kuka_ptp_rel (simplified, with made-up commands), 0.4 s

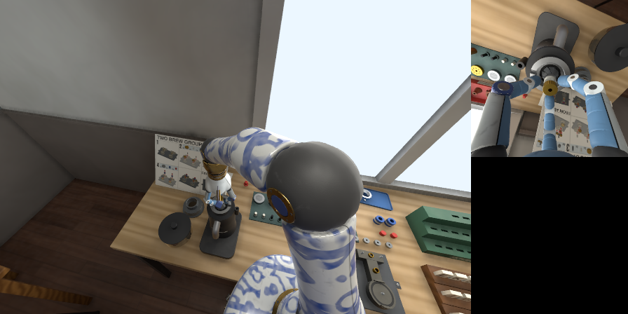R joints -55 19 -9 109 3 52 -35, 347 308 262, 0 0 -100, 19 98 0, 33, tips 0 -25 146, 21 12 146, -21 12 146. Torso joints 580. Base. Camera 19 170 846, 68 16 -71, 23 -97 0

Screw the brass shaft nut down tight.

PTP_REL {A1 6.16, A2 -0.26, A3 7.58, A4 0.23, A5 -3.60, A6 -0.35, A7 -45.12}
GRIP(33.5)
